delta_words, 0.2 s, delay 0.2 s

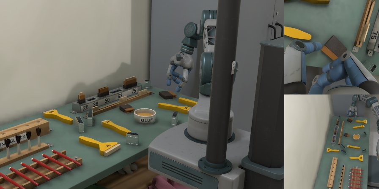R 155 563 1772, -32 94 -12, -37 0 93, 76, tips 0 -47 158, -15 0 128, 0 47 157, 23 0 97. Base. Camera 615, 1 33 95, 100 -2 0

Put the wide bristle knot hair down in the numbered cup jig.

R down 24 away 1 open 1i497500497m500500500r501500502 B500500500
